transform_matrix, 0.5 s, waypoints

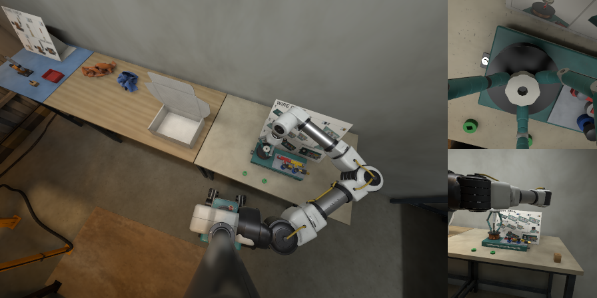R 467 -177 105, 0 0 -100, -37 -93 0, 36, tips 0 -24 199, 21 12 199, -21 13 199. Base. Camera 93 4 956, 35 8 -93, 21 -98 0
matrix: 0.928 -0.373 -0.003 0.467 -0.373 -0.928 0.003 -0.177 -0.004 -0.001 -1.000 0.105; gripper: 0.036; thumb: 0.000 -0.024 0.199; index: 0.021 0.012 0.199; middle: -0.021 0.013 0.199
base: 0.000 0.000 0.000

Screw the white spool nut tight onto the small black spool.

matrix: -0.186 -0.983 0.000 0.467 -0.983 0.186 0.006 -0.178 -0.005 0.001 -1.000 0.106; gripper: 0.021; thumb: 0.000 -0.010 0.196; index: 0.003 0.004 0.193; middle: -0.005 -0.001 0.193
base: 0.000 -0.001 0.000
